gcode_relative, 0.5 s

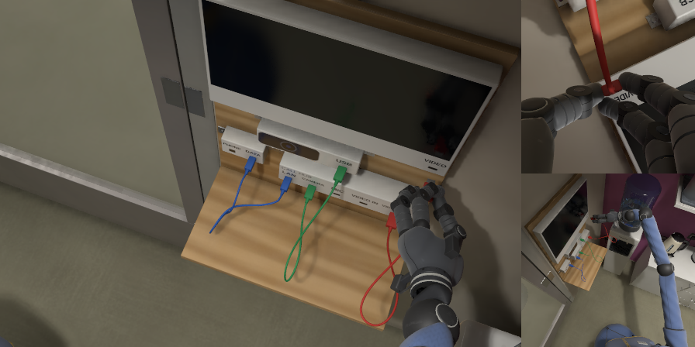R 1001 252 371, 26 88 -39, -76 44 48, 2, tips 0 -15 177, 15 20 178, -15 0 175. Base. Camera 677 -167 1398, 4 43 -90, 100 -8 1

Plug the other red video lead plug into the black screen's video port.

G91 G1 X-0.6 Y0.2 Z-1.1 A0.0 B0.0 C0.0 S0.0
